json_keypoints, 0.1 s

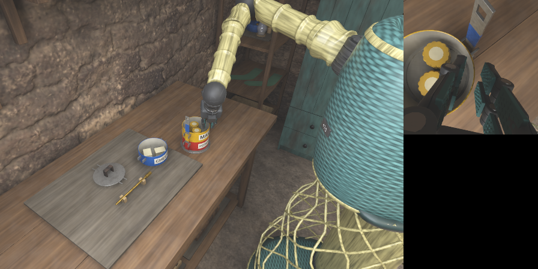R 538 -312 126, 7 -47 -88, -99 -14 0, 24. Base. Camera 534 633 824, 2 -77 -63, -100 -6 4
{"arm": {"points": [529.9, -255.4, 231.7, 559.8, -309.0, 126.2, 515.9, -315.0, 126.1]}, "base": [0.0, 0.0, 0.000]}

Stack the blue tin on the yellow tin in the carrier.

{"arm": {"points": [526.5, -255.4, 272.4, 558.7, -307.6, 166.9, 515.1, -315.6, 166.8]}, "base": [0.2, 0.0, 0.000]}
